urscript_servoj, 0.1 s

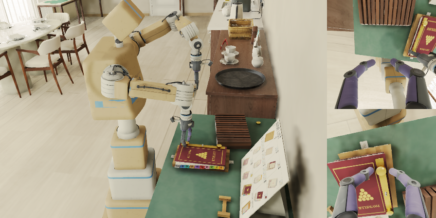R joints 82 7 -108 94 -71 -9 110, 331 -104 74, 0 0 -100, 39 92 0, 36, tips 0 -27 146, 0 26 147. L joints 116 8 -103 89 -81 26 -100, 394 112 304, 0 0 -100, 0 -100 0, 35, tips 0 29 145, 0 -22 146. Torso joints 584. Base. Camera 318 -1424 1007, -6 87 -48, 100 4 -6
servoj([1.4371, 0.1245, -1.8922, 1.6385, -1.2431, -0.1619, 1.9143]) # right
rq_move(182) # right
set_thumb([0.000, -0.027, 0.146]) # right
set_index([0.000, 0.026, 0.147]) # right
servoj([2.0292, 0.1366, -1.7995, 1.5514, -1.4176, 0.4480, -1.7438]) # left
rq_move(185) # left
set_thumb([0.000, 0.029, 0.145]) # left
set_index([0.000, -0.022, 0.146]) # left
set_torso([0.584])
set_base([0.000, 0.000, 0.0000])

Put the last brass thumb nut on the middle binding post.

set_index([0.000, 0.027, 0.147]) # right
rq_move(178) # left
set_thumb([0.000, 0.028, 0.147]) # left
set_index([0.000, -0.027, 0.147]) # left
set_base([0.000, 0.000, -0.0003])
